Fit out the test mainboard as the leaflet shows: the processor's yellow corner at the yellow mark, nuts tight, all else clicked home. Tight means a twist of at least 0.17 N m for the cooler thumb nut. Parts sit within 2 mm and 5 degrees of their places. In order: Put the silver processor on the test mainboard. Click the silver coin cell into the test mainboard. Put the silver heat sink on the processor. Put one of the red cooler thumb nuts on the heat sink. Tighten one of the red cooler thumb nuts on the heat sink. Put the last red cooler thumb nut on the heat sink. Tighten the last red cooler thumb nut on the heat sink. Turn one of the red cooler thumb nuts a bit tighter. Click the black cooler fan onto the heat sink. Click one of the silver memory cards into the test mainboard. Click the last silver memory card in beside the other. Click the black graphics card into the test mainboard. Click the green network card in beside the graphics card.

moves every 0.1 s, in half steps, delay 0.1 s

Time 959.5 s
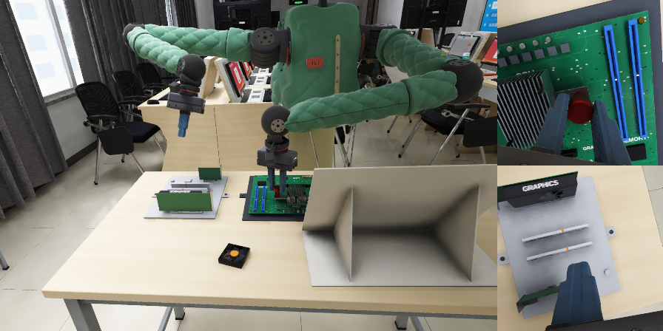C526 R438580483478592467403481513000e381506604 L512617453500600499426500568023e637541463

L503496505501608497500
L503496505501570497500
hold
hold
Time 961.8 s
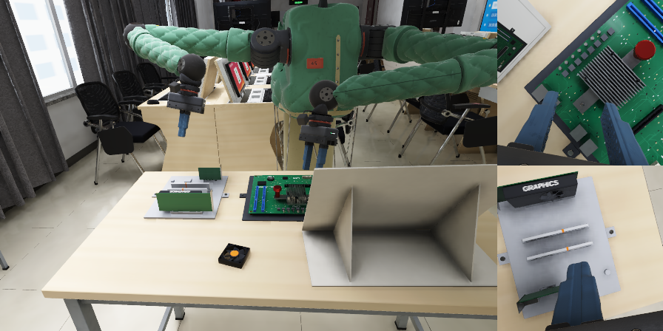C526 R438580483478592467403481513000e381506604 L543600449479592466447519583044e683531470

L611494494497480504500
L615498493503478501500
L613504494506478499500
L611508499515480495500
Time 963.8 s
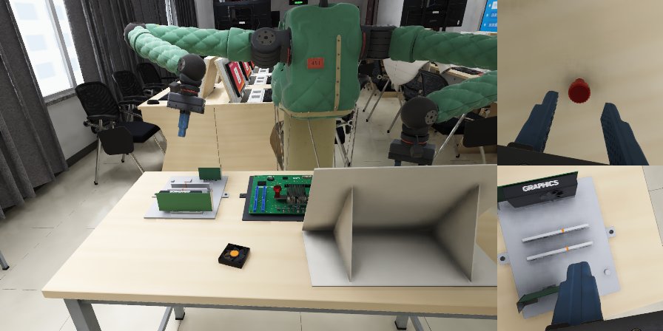C526 R438580483478592467403481513000e381506604 L608616447501600500418501558044e722535493

L503536501499500503500e495522498
L503528501
L504520503
hold
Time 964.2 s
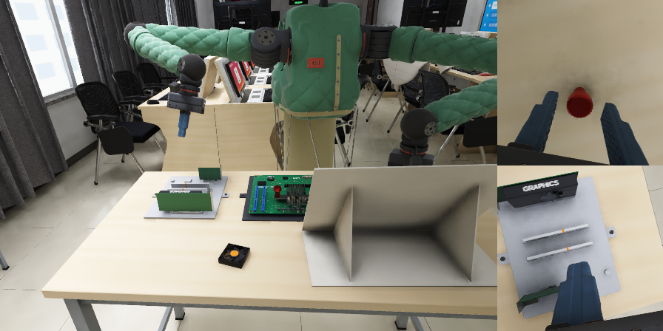C526 R438580483478592467403481513000e381506604 L608623447499600500419500558044e722539494

hold
hold
L501498502500500500460
L501498502500500500460
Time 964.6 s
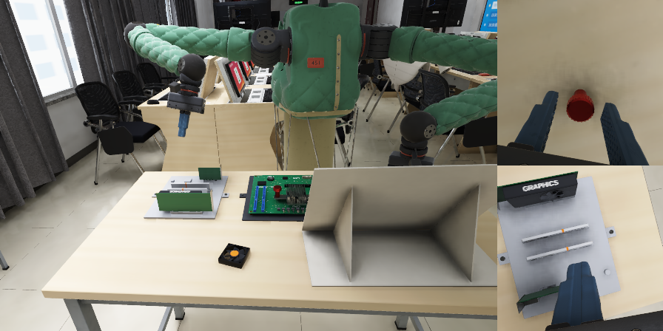C526 R438580483478592467403481513000e381506604 L608624447500600500419500558044e722539494

L501498502500500500460
L503498501500500500468
hold
hold
hold
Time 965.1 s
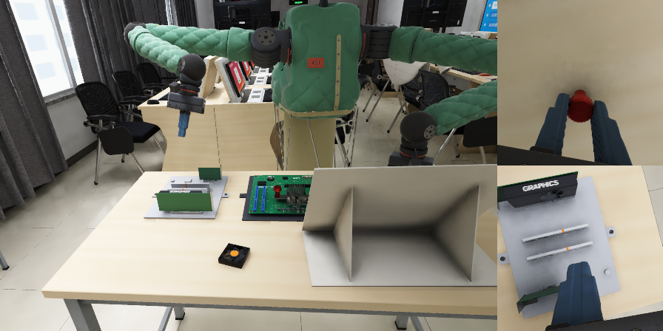C526 R438580483478592467403481513000e381506604 L608624447500600500419500558023e722539494

hold
L495472503496498502500
L483446502492496502500
L459436498482492504500
L435444499473490509500
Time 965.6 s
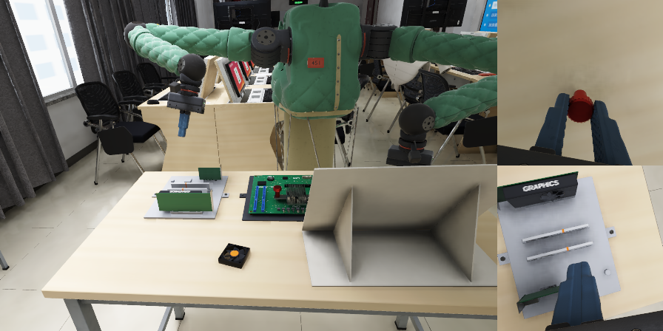C526 R438580483477592467403481513000e381506604 L604616447498600494417502556023e721536493

L420452497467488514500
L414462498468488516500
L402472501477486516500e442514459
L394476503487486515500e424512450
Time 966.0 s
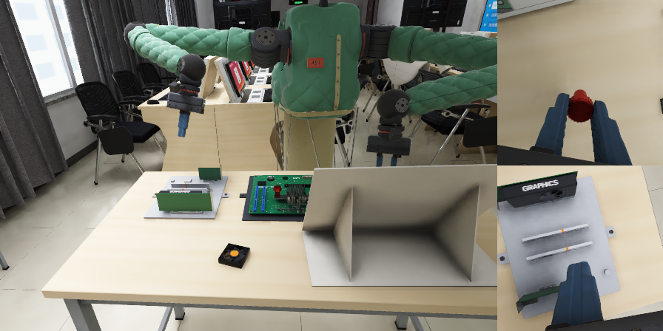C526 R438580483477592467403481513000e381506604 L586608446490596473412504547023e713537487

L387482506497484513500
L391488509506484508500
L394494512519486502500
L405496516527488496500
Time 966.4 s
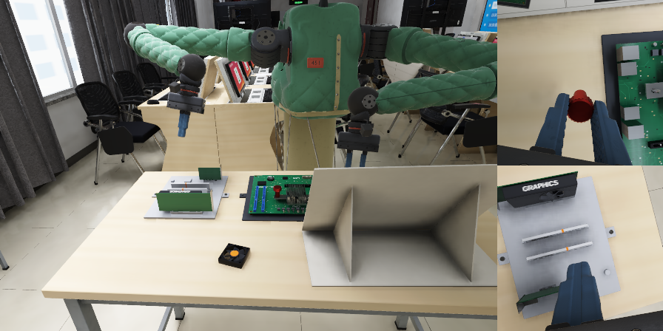C526 R438580483477592467403481513000e381506604 L562606447488596476407498537023e694539475

L417502516533488490500
L423504516531488487500
L432510511523490489500
L438516510516494492500
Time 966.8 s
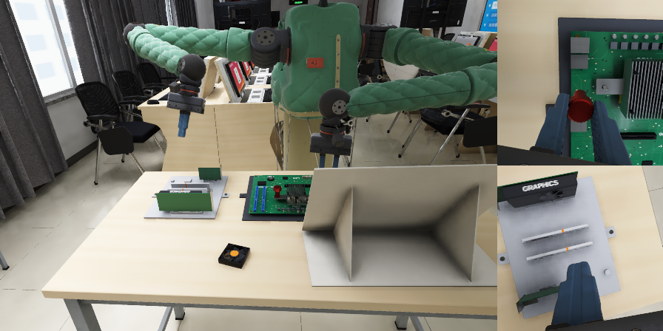C526 R438580483477592467403481513000e381506604 L546608450497600496404499528023e672541468

L463520507509496496500
L488518504
L501512502
hold
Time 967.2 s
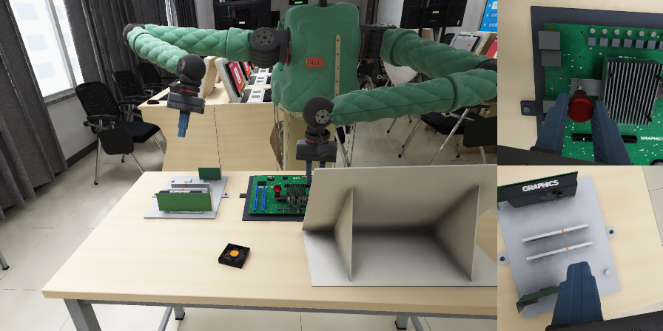C526 R438580483477592467403481513000e381506604 L541612451499600500404499527023e666544467

hold
hold
L499506498
L500512496499500498500
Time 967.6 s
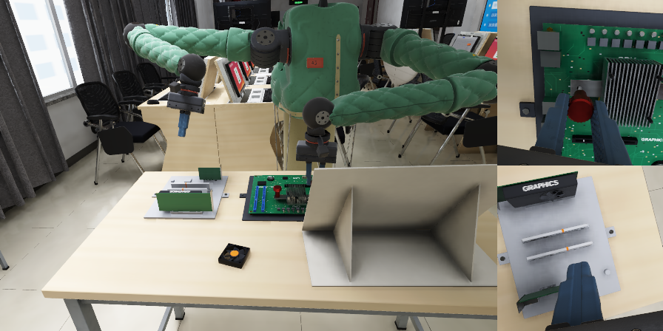C526 R438580483478592467403481513000e381506604 L540613450499600500404499527023e666544466

L502512499
L504508503
L504510503
L504512503
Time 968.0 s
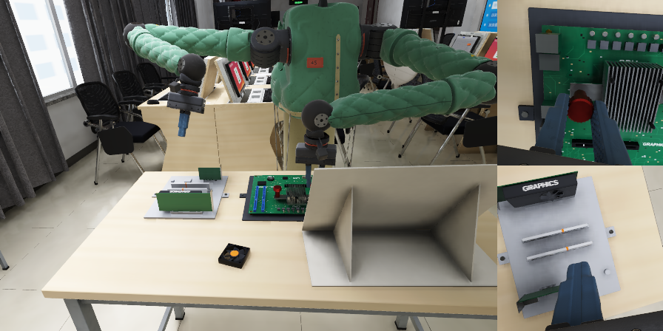C526 R438580483477592467403481513000e380506604 L540615450500600500404500527023e665545466

L501504502
L501502502
hold
hold
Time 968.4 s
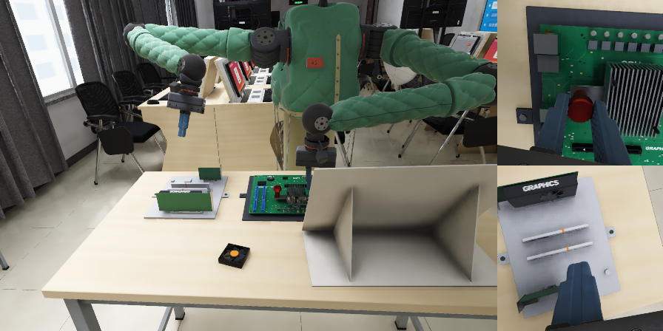C526 R438580483477592467403481513000e381506604 L540616450500600500404500527023e665546467

hold
L501500502500536500500
L501500502500572500500
L501500502500592500500
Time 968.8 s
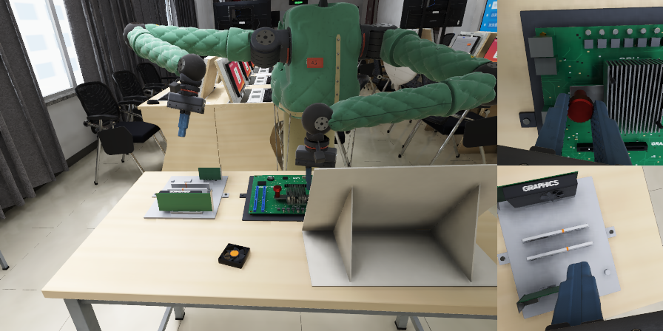C526 R438580483478592467403481513000e381506604 L541616450500600500413500549023e665544466

L501500502500592500500
L501500502500592500500
L501500502500586500500
L501500502500558500500
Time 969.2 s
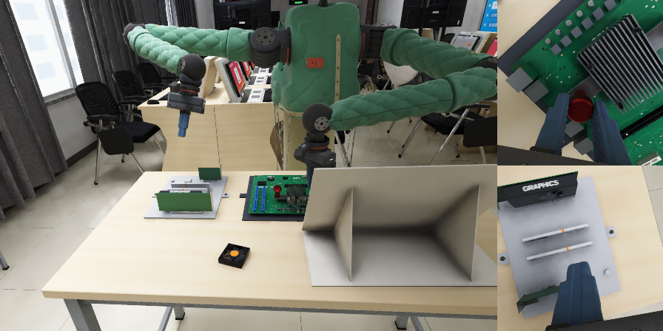C526 R438580483478592467403481513000e381506604 L541616450500600500459500591023e664541466

hold
L501500502500506500500
hold
hold
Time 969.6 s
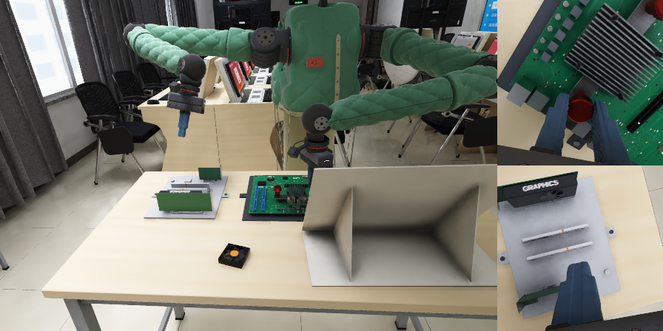C526 R438580483478592467403481513000e381506604 L541616450500600500469500595023e664540466

L501500502500500500510
L501500502500500500508
hold
hold
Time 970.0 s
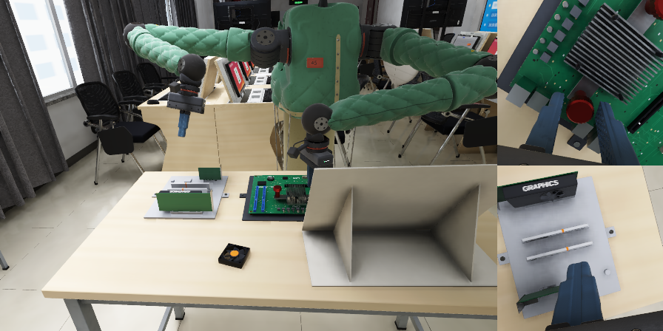C526 R438580483478592467403481513000e381506604 L540616450500600500469500595031e664541466

L502496504501492502500
L504496503501456502500
L503496501500416500500
L501498502500394500500
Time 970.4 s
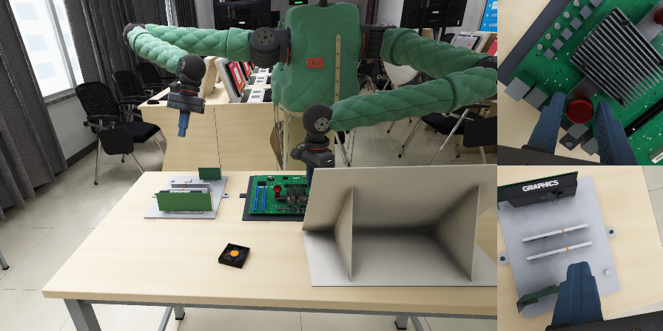C526 R438580483477592467403481513000e381506604 L541616450500600500442500582031e665542466

L501498502500392500500
L503498501500392500500
L501496502500392500500
L502498504500390500500
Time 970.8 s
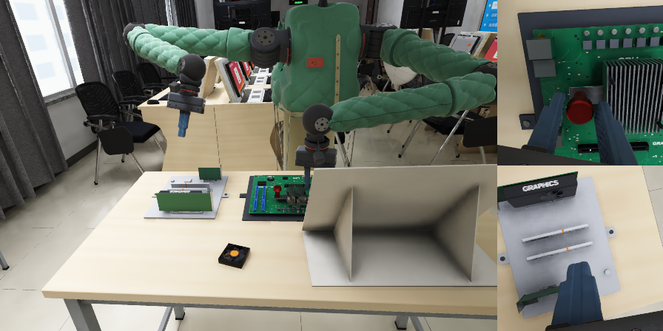C526 R438580483478592467403481513000e381506604 L540616450500600500402500518031e665547467

L502496504499390498500
L503496501500392500500
L501498502498390501500
L503498501498390501500
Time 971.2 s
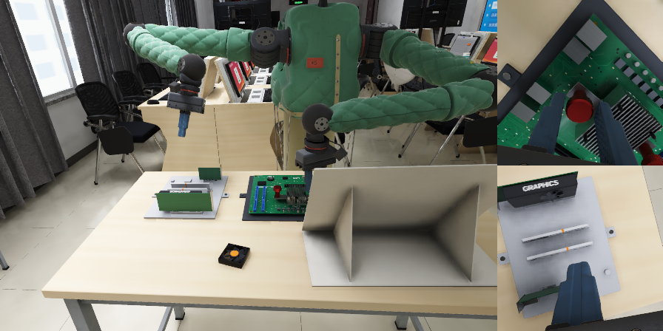C526 R438580483478592467403481513000e381506604 L541616450500600500418500443031e666551468

L502498504500390500500
L502498504500390500500
L501496502500390500500
L501498502500392500500
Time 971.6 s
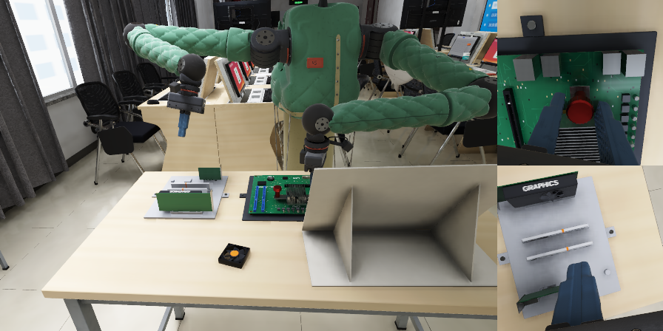C526 R438580483478592467403481513000e381506604 L540616450500600500482500402031e665557469

L501498502500388500500
L501496502500392500500
L501498502500390500500
L503498501499392498500
